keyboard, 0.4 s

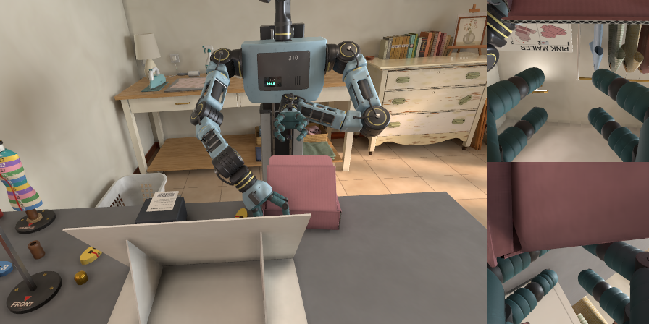R 71 517 607, 62 73 -30, 78 -62 10, 17, tips 19 -16 131, 19 17 131, -19 16 131, -19 -17 131. L 126 348 827, -11 10 -99, 99 0 -11, 35, tips 18 26 131, 19 -26 131, -19 -25 131, -19 25 131. Base. Camera 1332, -3 47 88, 100 6 0

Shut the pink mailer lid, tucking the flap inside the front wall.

L> a4 f7 s31 i16 e1 l2
